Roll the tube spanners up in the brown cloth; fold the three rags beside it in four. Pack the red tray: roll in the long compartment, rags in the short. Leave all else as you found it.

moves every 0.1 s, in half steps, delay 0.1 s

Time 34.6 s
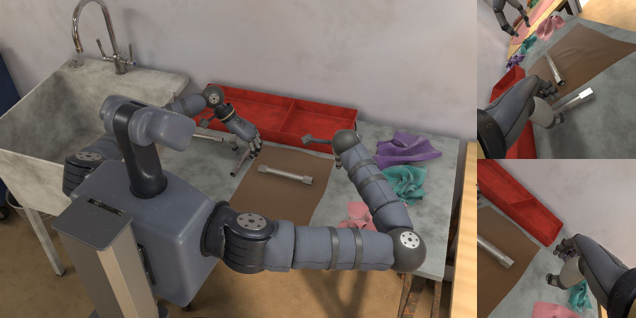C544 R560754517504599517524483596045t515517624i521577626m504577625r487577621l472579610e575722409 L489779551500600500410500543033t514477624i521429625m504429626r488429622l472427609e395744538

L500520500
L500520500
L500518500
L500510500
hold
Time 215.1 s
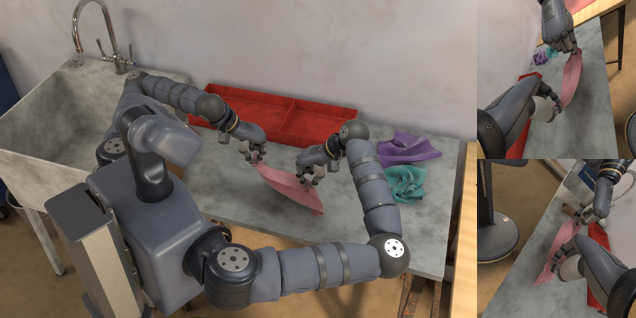C544 R535745487502600499410502544000t516541623i518555624m506545562r490543556l478542551e565718405 L497742509500600500402499482000t515460623i516444624m506455563r490457556l478458551e413709557

R500454510 L498462509500496500500
R502454510500502500500 L498462511500494502500
R500458510 L500462508
R500458508500502500500 L502462508500496500500
R502458508 L500462508500494500500
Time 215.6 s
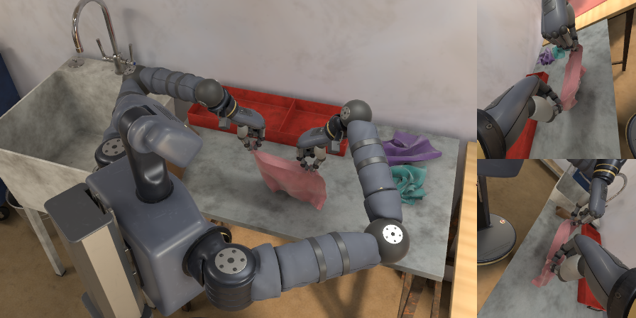C544 R535733490502600499411502545000t516541623i518555624m506545562r490543556l478542551e565711409 L497732511499600500402499478000t515460623i516445624m506455563r490457556l478458551e414704557

R502460508500502500500 L499462506
R499464506 L499464506500496500500
R501466506500502500500 L499466506500496500500
R501468506 L501466506500496500500
R501470506500502500500e496476509 L501470506500496500500
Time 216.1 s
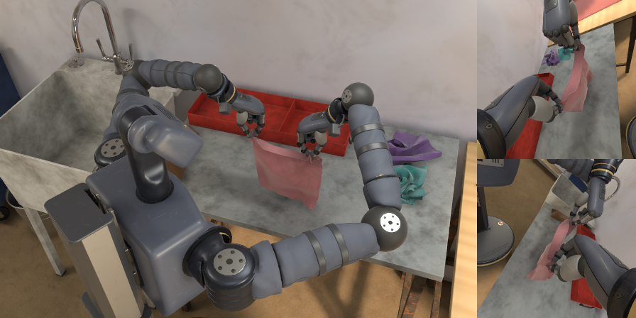C544 R536723491502600499412502547000t516541623i518555624m506545562r490543556l478542551e564706413 L497722513499600500403499474000t515460623i516444624m506455563r490457556l478458551e415700557

R501474504 L501474504
R500484502 L499484502500498500500
hold
hold
hold
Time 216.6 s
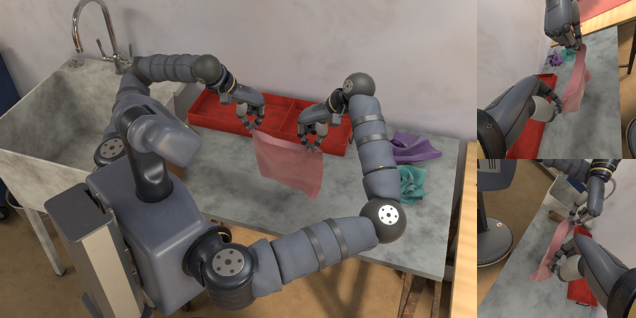C544 R536718492502600499412502548000t516541623i518555624m506545562r490543556l478542551e563703414 L497717514499600500404499472000t515460623i516444624m506455563r490457556l478458551e416698556

hold
hold
hold
hold
hold
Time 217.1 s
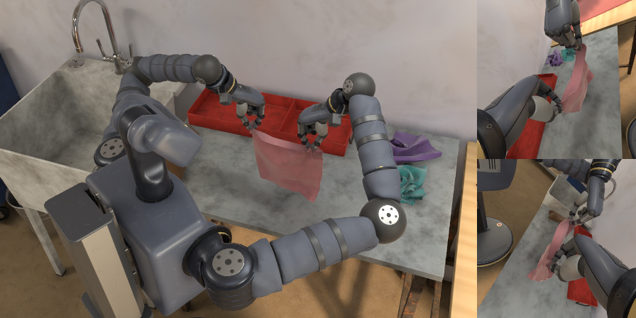C544 R536718492502600499412502548000t516541623i518555624m506545562r490543556l478542551e563703414 L497717514499600500404499472000t515460623i516444624m506455563r490457556l478458551e416698556

hold
hold
hold
hold
hold
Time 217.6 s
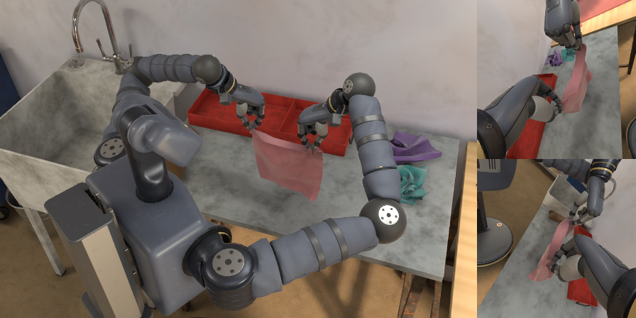C544 R536718492502600499412502548000t516541623i518555624m506545562r490543556l478542551e563703414 L497717514499600500404499472000t515460623i516444624m506455563r490457556l478458551e416698556

hold
hold
hold
hold
hold
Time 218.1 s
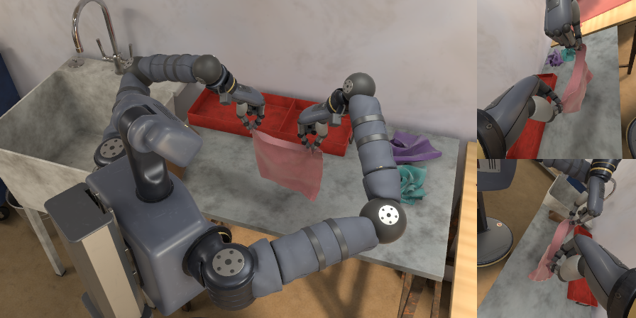C544 R536718492502600499412502548000t516541623i518555624m506545562r490543556l478542551e563703414 L497717514499600500404499472000t515460623i516444624m506455563r490457556l478458551e416698556

hold
hold
hold
hold
hold
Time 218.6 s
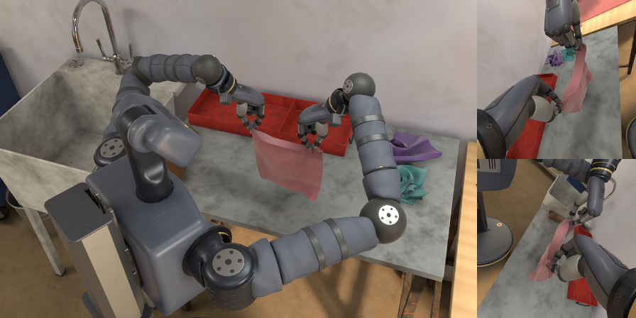C544 R536718492502600499412502548000t516541623i518555624m506545562r490543556l478542551e563703414 L497717514499600500404499472000t515460623i516444624m506455563r490457556l478458551e416698556

hold
hold
R500500498 L500500498500498500500
R497504495 L499504496500492500500
R495508489 L496508493500484500500
R495510487500502500500 L496510491500478500500
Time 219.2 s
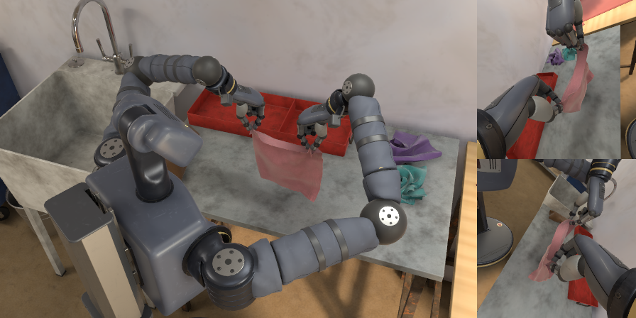C544 R535719492502600499412502548000t516541623i518555624m506545562r490543556l478542551e563703413 L496718513499600499405499468000t515460623i516445624m506455563r490457556l478458551e416698556

R493512489 L496512493500478500500
R494514491500502500500 L497516495500478500500
R496516493500502498500 L499516496500478500500
R497518495500504498500 L500518498500478502500
R497518497500504500500 L500520498500480502500e514494499
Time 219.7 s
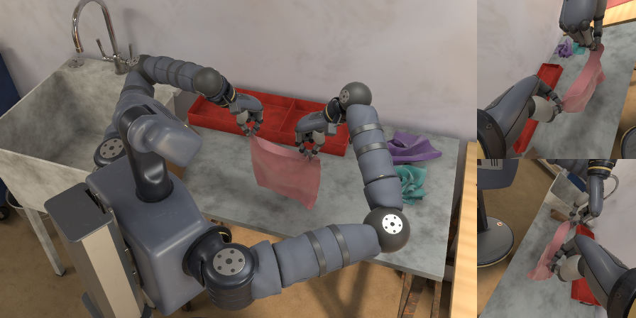C544 R534723489503600499413503550000t516541623i518555624m506545562r490543556l478542551e565706409 L496723512499600499415499447000t515460623i516445624m506455563r490457556l478458551e421696556

R500520500500504502500 L500520500502482500500e510492498
R501522504500504500500 L501522504502484500500e508500500
R504526509500506500500 L504526509500484500500
R507528513500508500500 L508528515500484500500
R510528516500508500500 L511528520500488500500
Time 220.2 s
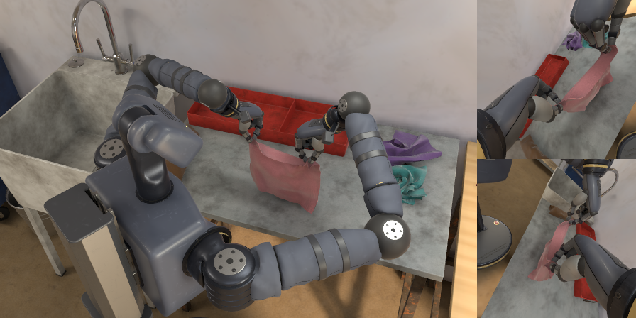C544 R535730490502600498416503554000t516541623i518555624m506545562r490543556l478542551e565710408 L497729514500600500425499434000t515460623i516445624m506455563r490457556l478458551e424697556

R511528518500508500500 L511528520500494500500
R509528518500506500500 L509528520
R509526520500506500500e499506502 L511526522
R511524522500506500500 L511524522
R511522522502506500500 L511524522
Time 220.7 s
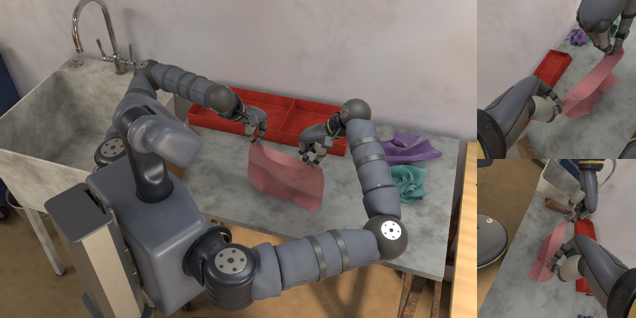C544 R537737495502600498420503559000t516541623i518555624m506545562r490543556l478542551e565712410 L500736519499600499427499432000t515460623i516445624m506455563r490457556l478458551e423701556

R511524522 L512524524
R514524523500504498500 L512524526
R514524525500506500500 L514524525
R512524526500506500500 L514522525
R512524524 L514522525
